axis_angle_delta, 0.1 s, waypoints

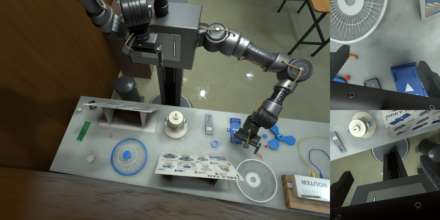R 317 -5 598, 0 0 -100, 0 -100 0, 110. L 447 559 127, 29 18 -94, -43 -85 -30, 110. Base. Camera 743 189 1095, -41 -13 -90, -21 98 -5

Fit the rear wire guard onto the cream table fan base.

right position: 0.0 0.0 0.0
left position: 4.0 -0.9 0.0; rotation: 0.74 -0.04 -0.67 19.9
